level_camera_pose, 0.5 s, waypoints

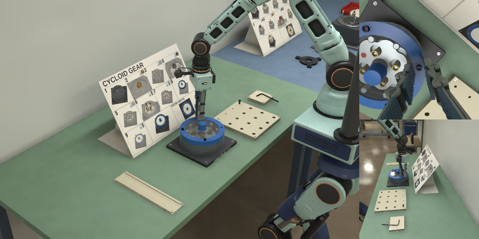R 74 979 1542, 0 100 0, -24 0 97, 19. Base. Camera 1064, 0 55 84, 100 0 0
R518745635500600500476500597019 B500500500

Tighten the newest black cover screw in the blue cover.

R518745635500600500402500521019
